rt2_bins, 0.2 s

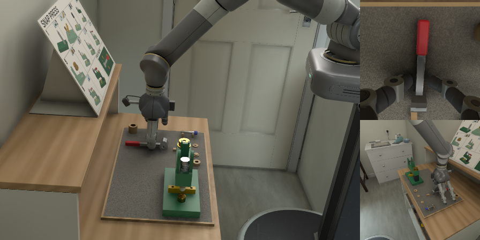R 639 203 797, 0 -1 -100, 11 -99 1, 22, tips 0 -24 176, 30 125 157, 0 21 178, -30 121 161. Camera 389 1464 1546, 11 -88 -46, -98 -17 7

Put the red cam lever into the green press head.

0 128 128 128 128 128 128 228 128 131 128 128 128 128 128 125 128 128 128 128
